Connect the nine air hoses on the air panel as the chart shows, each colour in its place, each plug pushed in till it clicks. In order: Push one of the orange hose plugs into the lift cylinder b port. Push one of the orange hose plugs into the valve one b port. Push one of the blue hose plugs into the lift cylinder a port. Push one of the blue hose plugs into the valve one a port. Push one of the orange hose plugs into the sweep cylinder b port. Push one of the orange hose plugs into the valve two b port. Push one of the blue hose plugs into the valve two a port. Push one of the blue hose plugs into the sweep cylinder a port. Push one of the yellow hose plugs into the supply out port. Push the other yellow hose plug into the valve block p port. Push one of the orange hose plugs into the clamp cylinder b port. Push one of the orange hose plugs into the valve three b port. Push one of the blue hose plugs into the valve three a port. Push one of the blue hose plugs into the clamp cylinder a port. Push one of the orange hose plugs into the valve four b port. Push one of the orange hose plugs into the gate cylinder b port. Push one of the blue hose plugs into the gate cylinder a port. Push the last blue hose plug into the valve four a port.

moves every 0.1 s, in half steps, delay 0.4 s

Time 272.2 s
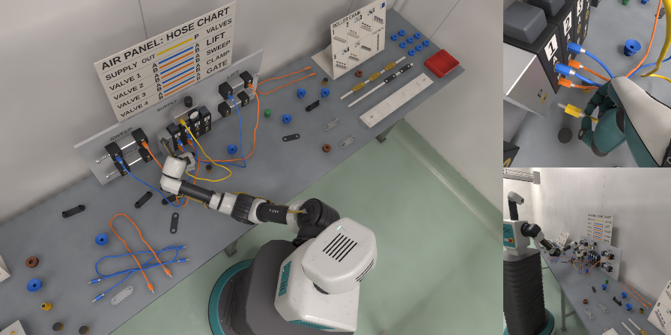C564 R459843412456588517576526560000t517537607i519553608m507545562r490543555l478542551e529801348

R493494510t502508496i502492495
R495496506t501510495i502491494
Rt502511494i502489493
R499494501t501513493i501488492
Rt502514492i502487491
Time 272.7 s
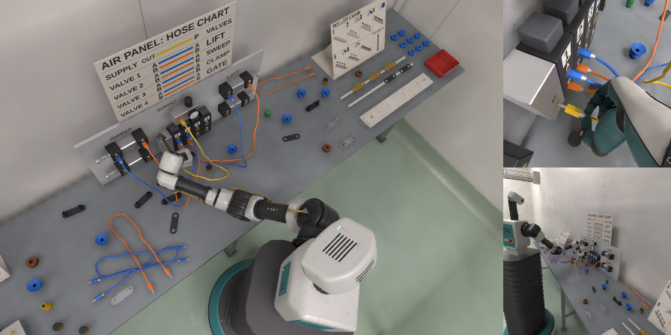C564 R456842416456588517576526559000t517537607i519553608m507545562r490543555l478542551e526797350

hold
Ri503487491
hold
hold
hold
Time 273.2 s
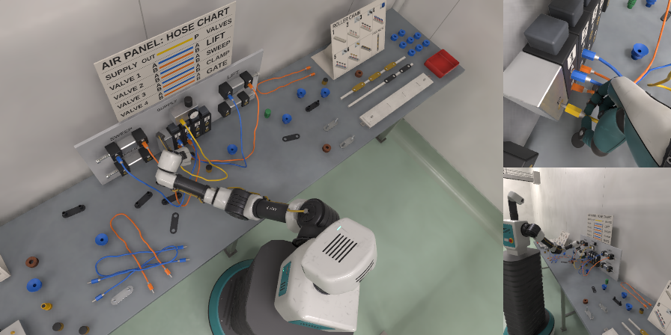C564 R455842417456588518576526560000t517537606i519553608m507545562r490543555l478542551e525796350

R506502500
R507504504
R506504505
R500500506
R496498507
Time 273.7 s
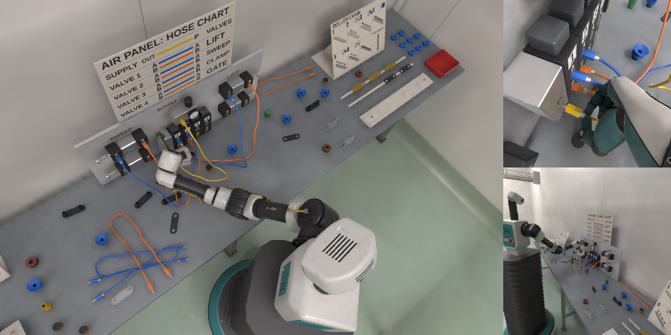C564 R455842417456588517576526560000t517537606i519553608m507545562r490543555l478542551e525796350

R493498510
R492498512
R491496513
R491494513
R492494514
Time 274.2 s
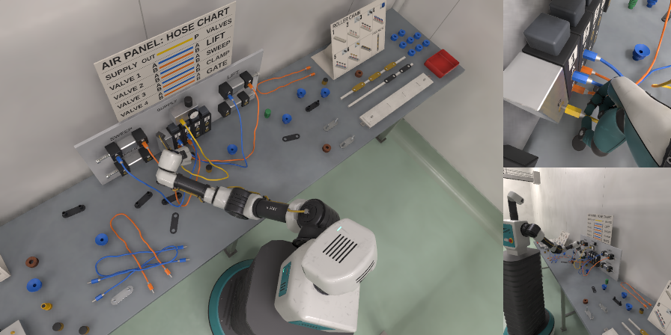C564 R455843419457588518576525559000t517537606i519553608m507545562r490543555l478542551e524795351

hold
hold
R496494507
R497494503
R500494500
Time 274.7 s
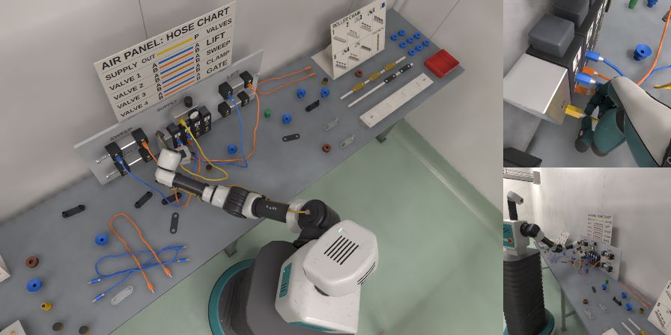C564 R454843419457588518577525559000t517537606i519553608m507545562r490543555l478542551e523793352

R501496499
R501496499
hold
hold
R504498498
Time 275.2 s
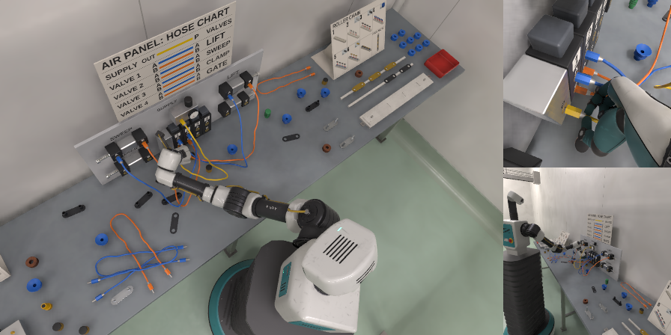C564 R455843419456588518576526559000t517537606i519553608m507545562r490543555l478542551e524794351

R506500497
hold
R504500498
R503500500
R500498503
R497498506
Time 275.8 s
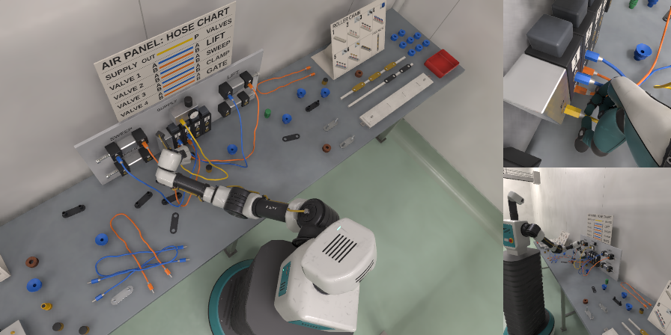C564 R455843419456588518576526559000t517537606i519553608m507545562r490543555l478542551e524795351

R496498507
R493498510
R493498513
hold
hold
R496498507
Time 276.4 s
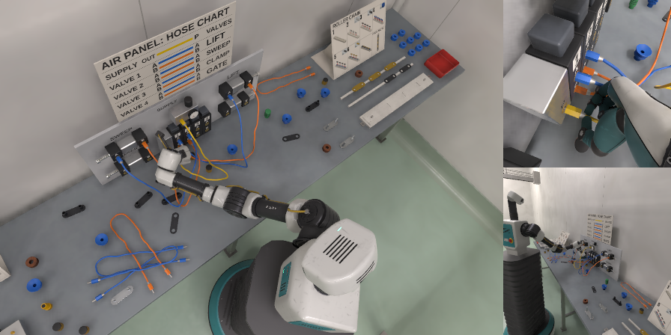C564 R454844419457588518576525559000t517537606i519553608m507545562r490543555l478542551e523793351

R500498503
R501498501
R503498500
R503498500
R501498499
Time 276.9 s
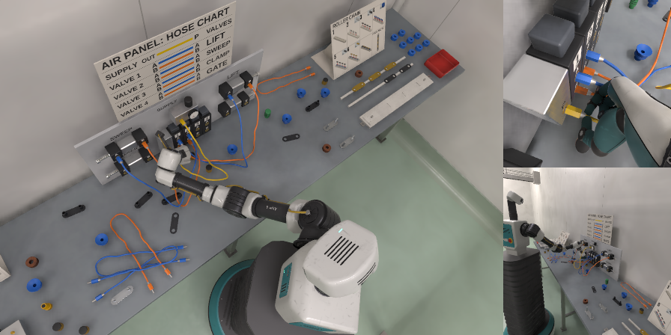C564 R454844420456588519576525559000t517537606i519553608m507545562r490543555l478542551e523794352

hold
hold
R504500498
R504502498
hold
R503502500
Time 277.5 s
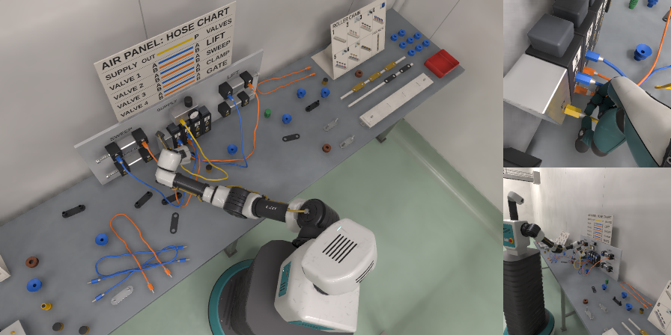C564 R455844419457588518576525559000t517537606i519553608m507545562r490543555l478542551e524794351

R501502501
R502502504
R499502507
R498502509
R495502512
R493500513
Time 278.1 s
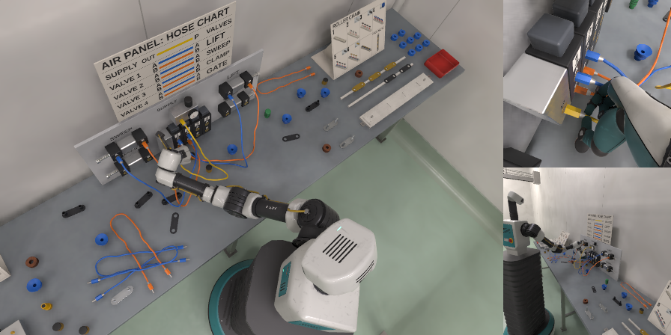C564 R455844419457588518576525559000t517537606i519553608m507545562r490543555l478542551e523794351

R493500513
hold
R498500509
R499500504
R501500501
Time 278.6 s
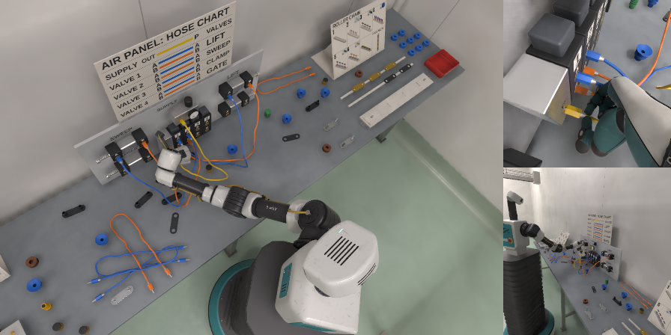C564 R454844420457588518577525559000t517537606i519553608m507545562r490543555l478542551e522793352

R503500500
hold
hold
hold
R503502500
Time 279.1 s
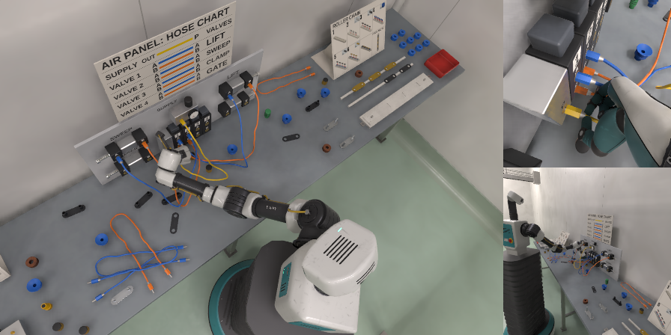C564 R454844420456588519576525559000t517537606i519553608m507545562r490543555l478542551e523794351

R504504501
hold
R503502503
R502502504
R500502506
R498502509
R496502510
R493502513
R492502514
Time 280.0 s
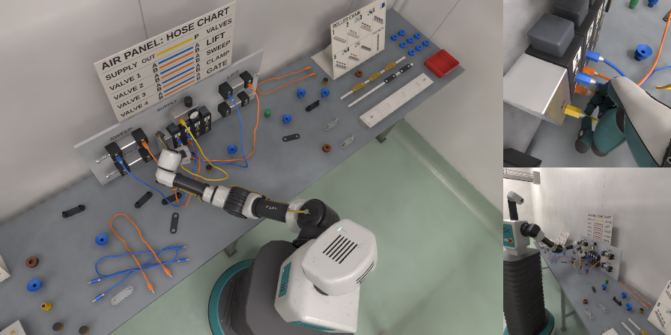C564 R455844420456588518576525559000t517537606i519553608m507545562r490543555l478542551e523794351

hold
hold
R496502510
R499502507
R502502504
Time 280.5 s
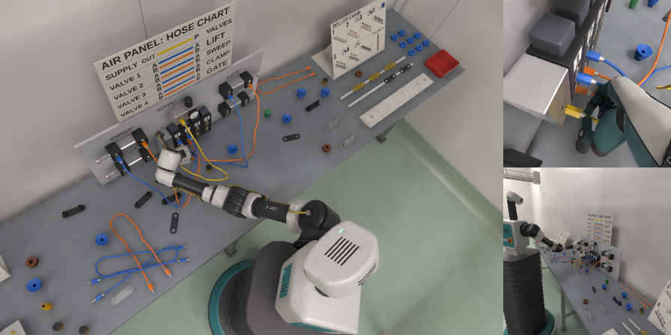C564 R454844420457588519577525559000t517537606i519553608m507545562r490543555l478542551e522793352

R503502503
hold
hold
hold
R501502501500506506500
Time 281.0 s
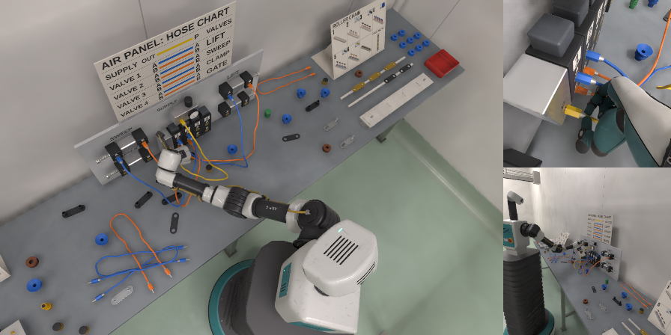C564 R454844420456588519576525559000t517537606i519553608m507545562r490543555l478542551e523794352

R501502501503514511500
R503504500503518514500
R504502501505518515500
R504502501505520515500t502515492
R504502501505520515500
R502502504503514511500
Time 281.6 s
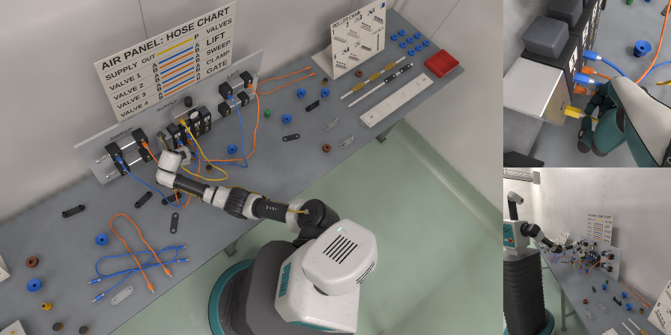C564 R454844420453585524579528555000t517537606i519553608m507545562r490543555l478542551e524795351

R500500506
R499500510
R496500513
R495500514
R494498516
